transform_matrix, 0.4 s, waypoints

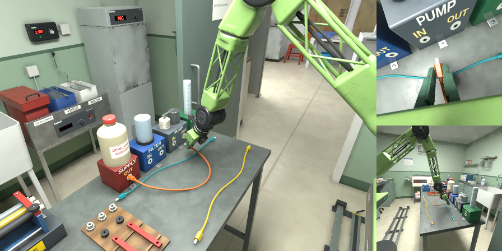R 859 -33 51, 51 -10 -85, -17 -99 1, 17. Base. Camera 343 695 662, 50 -71 -49, -82 -57 -2
matrix: 0.843 -0.169 0.512 0.859 -0.137 -0.986 -0.100 -0.033 0.521 0.014 -0.853 0.051; gripper: 0.017
base: 0.000 0.000 0.000

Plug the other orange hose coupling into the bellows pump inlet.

matrix: 0.854 -0.007 0.521 0.885 -0.001 -1.000 -0.012 -0.021 0.521 0.010 -0.854 0.043; gripper: 0.000
